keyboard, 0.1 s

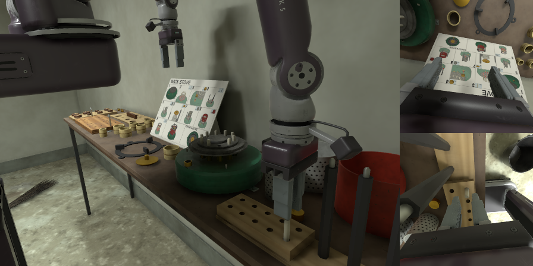R 138 253 384, 0 100 0, -74 0 -67, 24. L -106 14 1005, 1 100 -1, -60 1 80, 94. Base. Camera 352, -2 28 96, 100 6 0

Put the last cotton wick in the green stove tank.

R> f7
